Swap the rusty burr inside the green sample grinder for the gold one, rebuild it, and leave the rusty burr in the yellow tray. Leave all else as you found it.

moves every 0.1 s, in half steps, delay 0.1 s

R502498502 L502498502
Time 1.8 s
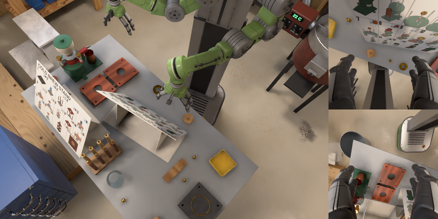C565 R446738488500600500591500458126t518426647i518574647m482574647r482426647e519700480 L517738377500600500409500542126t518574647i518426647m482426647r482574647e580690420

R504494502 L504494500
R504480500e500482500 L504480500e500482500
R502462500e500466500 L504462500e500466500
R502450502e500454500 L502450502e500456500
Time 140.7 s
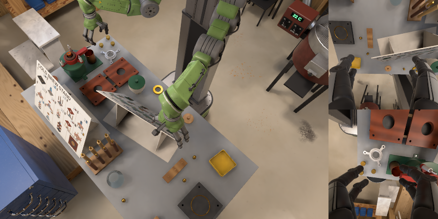C565 R413749478500600500448500415074t518450647i518540642m482543645r482460642e481712499 L511719334500600500430500572126t518574647i518426647m482426647r482574647e546677400

R447490464500462500500t500509495i500496494m500496494r500503494
R445492464500462502500t500509491i500499497m500497494r500501497
R445492464498462502500t500505494m500497495
R443492464498462502500t500505494
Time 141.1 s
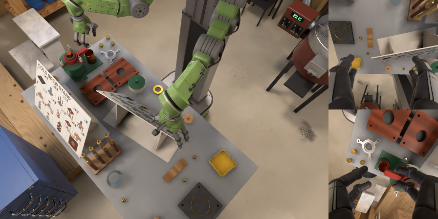C565 R401747470500600501474501403057t518461640i518534635m482536636r482465635e468708494 L511719334500600500430500572126t518574647i518426647m482426647r482574647e546677400

R445492466500462502500t500504496i500499500m500499500r500501500
R445492464500462502500t500503501i500494499m500494499r500506499
R445494464498464500500t500499501i500501500m500500499r500499500
R447494466498464502500t500501499i500499500m500499500r500501500
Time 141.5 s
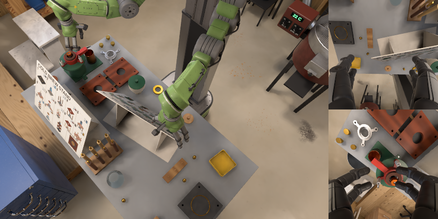C565 R389746462501600501502501400050t518465637i518532634m482532634r482468634e456703488 L511719334500600500430500572126t518574647i518426647m482426647r482574647e546677400

R451494469500466502500t500500496i500503500m500503500r500497500
R466506478500476502500
R481516488498486502500
R494520495i500501500r500499500
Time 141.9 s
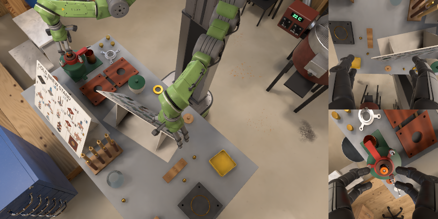C565 R380746457501600501522500402052t518466634i518534634m482534634r482466634e449699485 L511719334500600500430500572126t518574647i518426647m482426647r482574647e546677400

R502518500
R504510502500500502500
hold
hold
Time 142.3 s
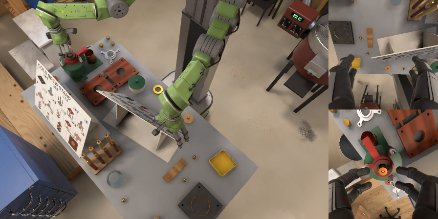C565 R379750456500600500524500403053t518465634i518534634m482534634r482466634e449700485 L511719334500600500430500572126t518574647i518426647m482426647r482574647e546677400

hold
hold
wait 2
R502518502
R502538502
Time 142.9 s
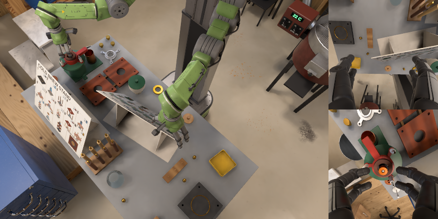C565 R379751456500600500525500403053t518465634i518534634m482534634r482466634e450700485 L511719334500600500430500572126t518574647i518426647m482426647r482574647e546677400

R502546500
R502542500
R504532502
R502520502
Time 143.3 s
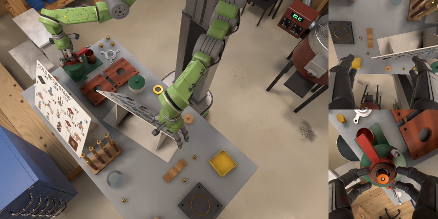C565 R379760456501600500524500403053t518465634i518534634m482534634r482466634e450701485 L511719334500600500430500572126t518574647i518426647m482426647r482574647e546677400

R502508502
R502500500
hold
Rt500503498i500497497m500497497r500503497
Rt500509497i500491497m500492497r500509497
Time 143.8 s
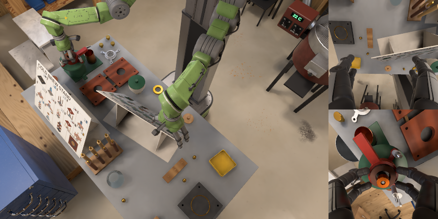C565 R379762456500600500525500403053t518465634i518534634m482534634r482466634e450702485 L511719334500600500430500572126t518574647i518426647m482426647r482574647e546677400

Rt500502499i500499500m500499500r500501500
Rt500502499i500497500m500497500r500503500
Ri500498500m500497500r500503500
Rt500502499i500496498
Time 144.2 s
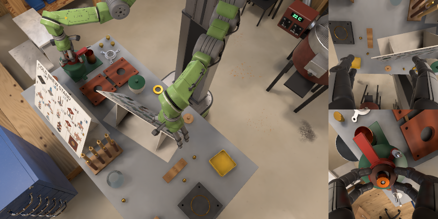C565 R379762456500600500525500403044t518469632i518530632m482530632r482470632e450702485 L511719334500600500430500572126t518574647i518426647m482426647r482574647e546677400

Rt500502499i500495497m500496497r500505497
Rt500504498i500495497m500495497r500506497
Rt500505497i500494497r500507496
R502494502i500493497m500493497
R502474502t500506498i500492497m500492497r500508497
R502448500t500506498i500490497m500491497r500509497
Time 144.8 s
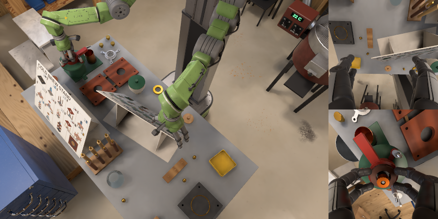C565 R379760456500600500524500403043t518470631i518530631m482529631r482471631e450702485 L511719334500600500430500572126t518574647i518426647m482426647r482574647e546677400

R504420500i500490496m500490496r500510496
R508400499500498500500
R524398486500490500500
R547410473500478498500
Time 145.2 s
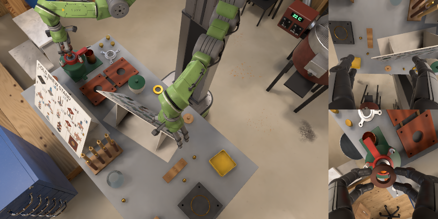C565 R381741455499600499527500404043t518470631i518529631m482529631r482471631e450699484 L511719334500600500430500572126t518574647i518426647m482426647r482574647e546677400

R571438459502464498500
R589464451502452498500
R598480446500446498500
R600484444500446498500
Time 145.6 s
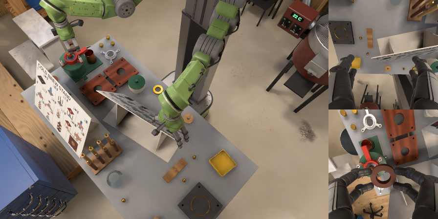C565 R398732445499600500556500417043t518470631i518529631m482529631r482471631e460697482 L511719334500600500430500572126t518574647i518426647m482426647r482574647e546677400

R600486444500448498500
R598486446500448498500
R598486446500448498500
R598488446500448498500
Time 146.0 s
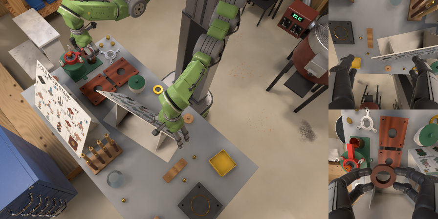C565 R418729433499600500583501444043t518470631i518529631m482529631r482471631e472695482 L511719334500600500430500572126t518574647i518426647m482426647r482574647e546677400

R600488444500446498500
R600486446500446498500
R598486446500448498500
R598486446500448498500
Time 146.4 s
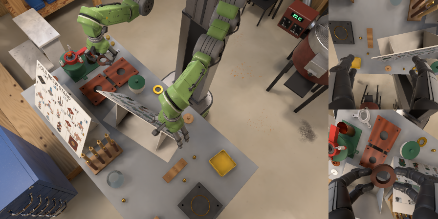C565 R439726421499600500598501480043t518470631i518529631m482529631r482471631e480692480 L511719334500600500430500572126t518574647i518426647m482426647r482574647e546677400

R598486446500448498500
R598486446500448498500
R598486446498448498500
R598486448498448498500
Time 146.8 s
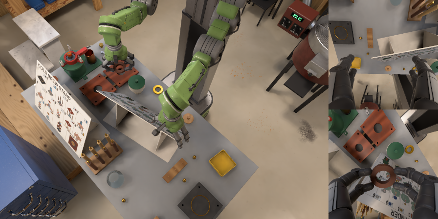C565 R457724410499600501599501513043t518470631i518529631m482529631r482471631e484690477 L511719334500600500430500572126t518574647i518426647m482426647r482574647e546677400

R598486448500448498500
R596484447500450498500
R594484449498452498500
R587486453498454498500
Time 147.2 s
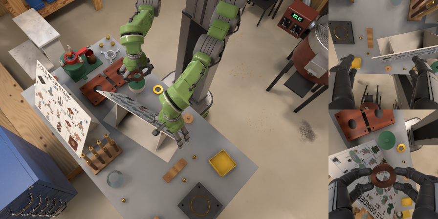C565 R480721397500600501585500553043t518470631i518529631m482529631r482471631e490685468 L511719334500600500430500572126t518574647i518426647m482426647r482574647e546677400

R568490463498462500500
R549490475498474500500
R525494489498486498500
hold
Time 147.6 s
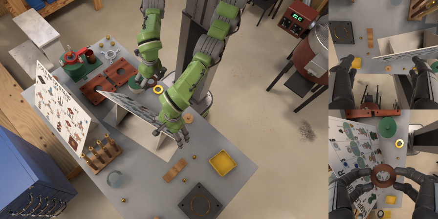C565 R491720390499600501572500569043t518470631i518529631m482529631r482471631e493683463 L511719334500600500430500572126t518574647i518426647m482426647r482574647e546677400

hold
hold
hold
hold
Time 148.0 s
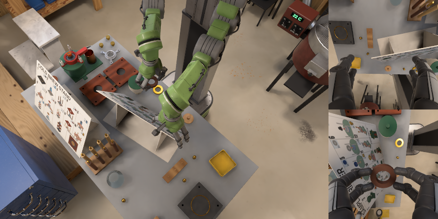C565 R491720390500600500572500570043t518470631i518529631m482529631r482471631e494683463 L511719334500600500430500572126t518574647i518426647m482426647r482574647e546677400

hold
R500498504
Rt500507497m500491497r500509497
hold
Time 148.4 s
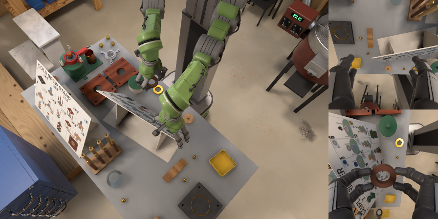C565 R491720390500600500572500570043t518470631i518529631m482529631r482471631e494683463 L511719334500600500430500572126t518574647i518426647m482426647r482574647e546677400

hold
B500501500
B499506500
B498513500
B498520500
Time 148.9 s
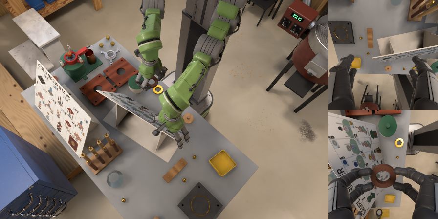C565 R492720390501600500572500570043t518470631i518530631m482529631r482471631e496683461 L512719334500600500430500572126t518574647i518426647m482426647r482574647e548677399

B497527500
B496533500
B495539501
R504498500 B494544501
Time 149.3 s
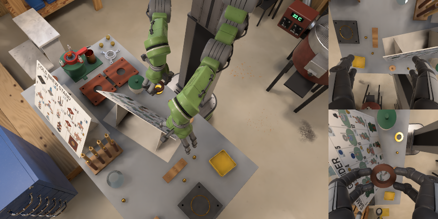C565 R502720382501600500572500570043t518470631i518530631m482529631r482471631e506683453 L522719326500600500430500572126t518574647i518426647m482426647r482574647e559677390

B494549500
B494553500
B493556501
B492558501
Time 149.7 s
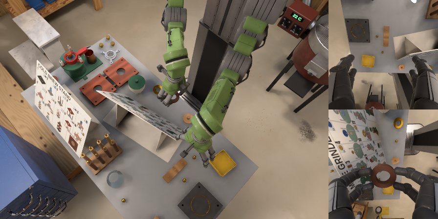C565 R519720368500600500572500570043t518470631i518530631m482529631r482471631e524683439 L539719312500600500430500572126t518574647i518426647m482426647r482574647e577677376

B492560501
B493562500
B493562500
B492560501
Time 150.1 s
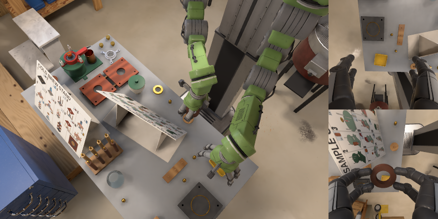C565 R537720354500600500571500570043t518470631i518530631m482529631r482471631e539683426 L557719298500600500430500572126t518574647i518426647m482426647r482574647e592677363

B492559501
B493557500
B494554500
B494550501
